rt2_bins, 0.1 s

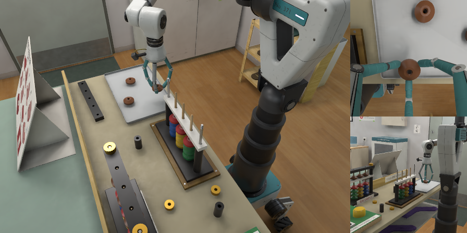R 314 -334 76, 1 0 -100, -50 -86 -1, 39, tips 0 -24 199, 23 14 199, -23 14 199. Base. Camera 607 465 765, -30 -63 -71, -91 42 0

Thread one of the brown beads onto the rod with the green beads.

0 129 138 144 128 128 128 219 128 128 128 128 128 128 128 128 128 128 128 128
